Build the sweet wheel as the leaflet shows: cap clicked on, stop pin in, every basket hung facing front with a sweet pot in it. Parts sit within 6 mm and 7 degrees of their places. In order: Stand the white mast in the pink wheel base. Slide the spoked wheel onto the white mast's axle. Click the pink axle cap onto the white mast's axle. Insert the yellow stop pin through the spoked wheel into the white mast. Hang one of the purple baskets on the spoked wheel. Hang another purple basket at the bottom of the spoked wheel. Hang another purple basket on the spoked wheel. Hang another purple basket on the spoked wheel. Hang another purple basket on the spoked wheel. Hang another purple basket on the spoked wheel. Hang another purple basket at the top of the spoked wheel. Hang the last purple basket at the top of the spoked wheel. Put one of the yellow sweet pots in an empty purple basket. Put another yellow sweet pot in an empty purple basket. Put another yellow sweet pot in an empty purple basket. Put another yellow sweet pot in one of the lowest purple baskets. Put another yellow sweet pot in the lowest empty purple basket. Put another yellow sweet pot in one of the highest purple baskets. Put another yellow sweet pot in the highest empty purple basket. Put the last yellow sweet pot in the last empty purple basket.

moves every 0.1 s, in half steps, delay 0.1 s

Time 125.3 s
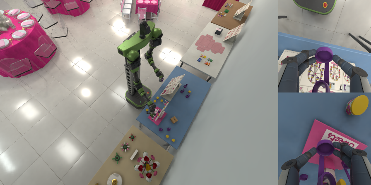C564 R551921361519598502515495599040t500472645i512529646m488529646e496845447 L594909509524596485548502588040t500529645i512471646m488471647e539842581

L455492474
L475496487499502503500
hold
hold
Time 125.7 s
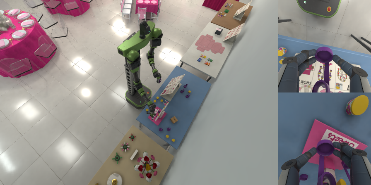C564 R551921361519598502515495599040t500472645i512529646m488529646e496845447 L585907504522596484550503587040t500529645i512471646m488471647e544843581

hold
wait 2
R504502502
R508504502498500501500
R516504502
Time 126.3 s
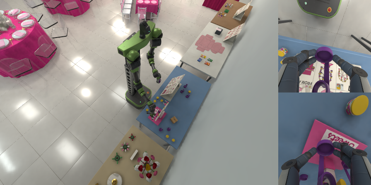C564 R551921361519598502515495599040t500472645i512529646m488529646e496845447 L584907503522596484550503587040t500529645i512471646m488471647e545843581

R519504500499500503500
R519502497
R519502493
R516502492
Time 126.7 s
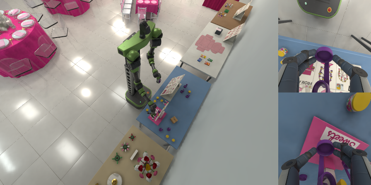C564 R553922361518598502515495599040t500472645i512529646m488529646e498844446 L584907503522596484550503587040t500529645i512471646m488471647e545843581

R515500490497500499500
R513498491
R512498490495500496500
R512500490494500494500
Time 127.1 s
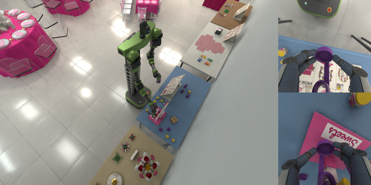C564 R556922360517598501515496599040t500472645i512529646m488529646e500843443 L584907503522596484550503587040t500529645i512471646m488471647e545843581

R511502491495500492500 Lt500493499
R511502491495500492500
R509502492496500493500
R508500495
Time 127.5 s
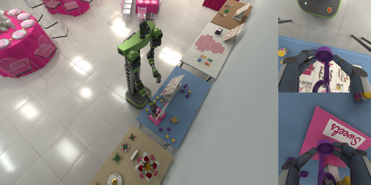C564 R558923358521598499515498599040t500472645i512529646m488529646e500843443 L584907503522596484550503587041t500529645i512471646m488472647e545843581

hold
hold
Lm500507498
Lt500493499
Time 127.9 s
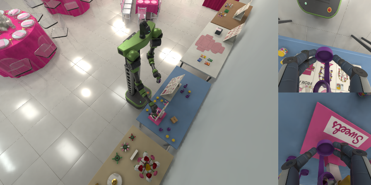C564 R559923357522597498515499599040t500472645i512529646m488529646e500843442 L584907503522596484550503587041t500529645i512471646m488472647e545843581

hold
Rt500507499i500494499m500494499 Li500505499
Rt500502500i500498500m500498500
Rt500499500i500501500m500501500
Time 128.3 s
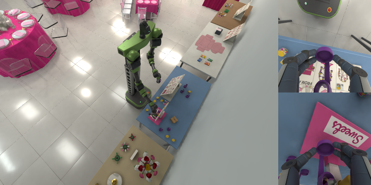C564 R559923357522597498515499599042t500471645i512530647m488530647e500843442 L584907503522596484550503587041t500529646i512472646m488472646e545843581

Rt500498500i500502500m500502500
Rt500497500i500503500m500503500
Rt500496500i500504500m500504500
Rt500494500i500505500m500505500
Li500504499m500506499
Lt500493499
